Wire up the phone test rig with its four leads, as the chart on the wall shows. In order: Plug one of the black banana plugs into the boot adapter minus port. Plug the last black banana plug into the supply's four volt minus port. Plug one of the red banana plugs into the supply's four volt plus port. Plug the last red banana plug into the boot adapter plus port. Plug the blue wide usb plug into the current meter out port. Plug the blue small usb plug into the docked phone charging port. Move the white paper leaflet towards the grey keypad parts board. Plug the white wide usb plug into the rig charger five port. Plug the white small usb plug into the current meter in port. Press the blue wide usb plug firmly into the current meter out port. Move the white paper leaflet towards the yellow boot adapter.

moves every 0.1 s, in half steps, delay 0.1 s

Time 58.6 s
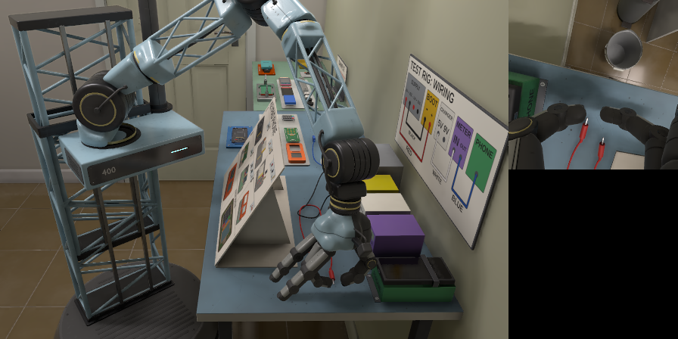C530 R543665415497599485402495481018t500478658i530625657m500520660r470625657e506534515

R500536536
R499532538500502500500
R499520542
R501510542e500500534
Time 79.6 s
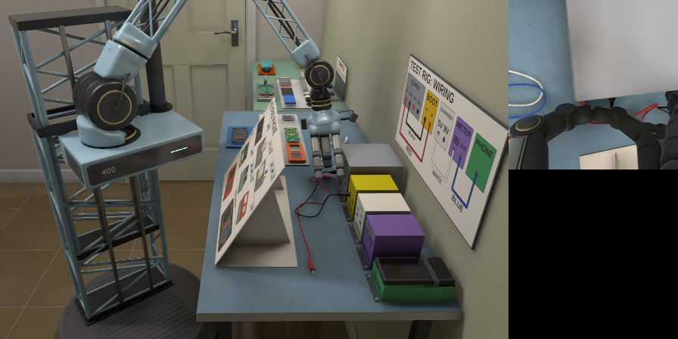C530 R558659534514597480489482402000t500488658i530611667m500508660r470611667e470508567

Rm500498499r500499501e504490468
R498498500e504490468
R494486499t500500499i500501499m500499499r500502499e493484473
R486466498t500495500i500506496m500506500r500506495e475472475
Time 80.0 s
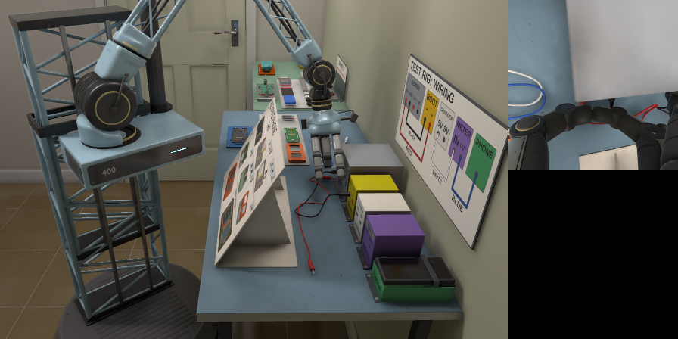C530 R558659534514597480489481402000t500488658i530611667m500508660r470611668e471506561

R482436500t500490500i500512491m500512500r500512491e455460472
R484412500t500489501i500512490m500513501r500513490e441454473
R492394501500498500500i500508493e435452472
R498388502498494502500t500496500e436454466
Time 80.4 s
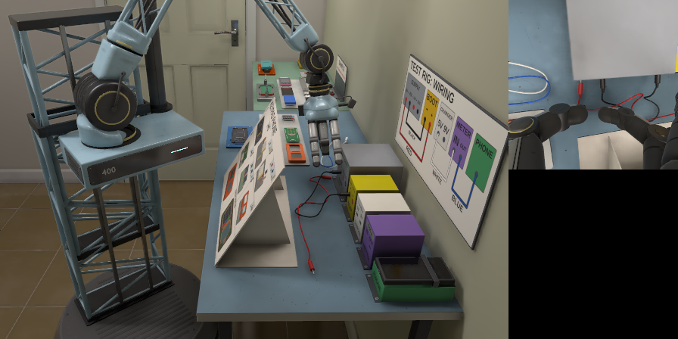C530 R555646534514597480489482402017t500479658i530622659m500519660r470623658e463499556

R502396500498480504500e445460455
R502420498495458507500
R502450498495440511500t500501501m500499500
R502476502494432513500
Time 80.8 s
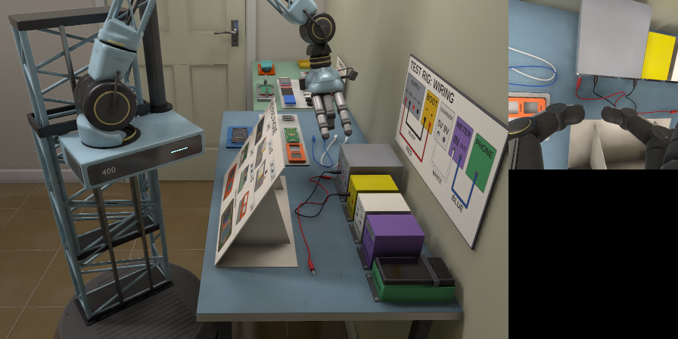C530 R555627534515597481510479403022t500476657i530624657m500521660r470625657e452490548

R504494502495430511500t500501500
R504500502493428509500
R502500502493428509500
R502500502493430509500
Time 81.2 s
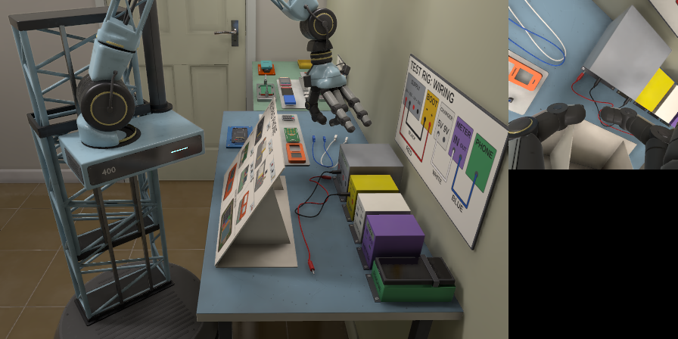C530 R556625535516597484556478421020t500477658i530624657m500520660r470625657e451489541

R502500502493430509500
R502500502493430507500
R502498502493430507500
R502498502493430507500
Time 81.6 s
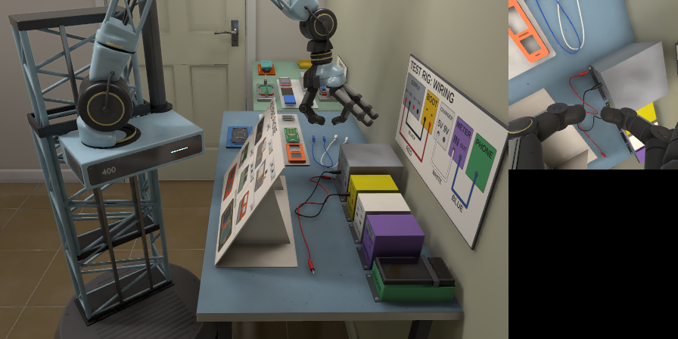C530 R556625535517598487588479458020t500477658i530624657m500520660r470625657e451488536

R504500502493430505500
R502500502493430505500
R502500502491430505500
R502500502492428503500
